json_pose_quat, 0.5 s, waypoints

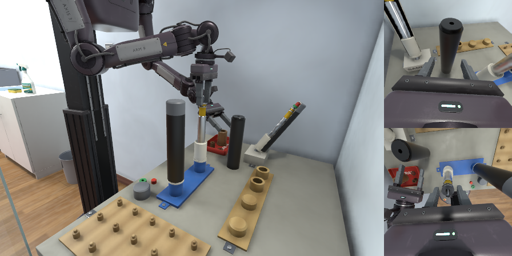R 466 -59 285, 0 0 -100, -24 -97 0, 44. L 534 68 157, 73 -46 -50, -53 -85 0, 66. Base. Camera 617 -699 420, -27 90 -34, 96 29 3
{"right": {"position": [0.466, -0.059, 0.285], "rotation": [0.001, -0.992, 0.123, 0.000], "gripper": 0.044}, "left": {"position": [0.534, 0.068, 0.157], "rotation": [0.139, 0.832, -0.239, 0.481], "gripper": 0.066}, "base": [0.000, 0.000, 0.000]}

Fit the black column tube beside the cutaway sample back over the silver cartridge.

{"right": {"position": [0.464, -0.059, 0.323], "rotation": [0.001, -0.992, 0.123, -0.001]}, "left": {"position": [0.551, 0.056, 0.142], "rotation": [0.140, 0.833, -0.243, 0.477]}}
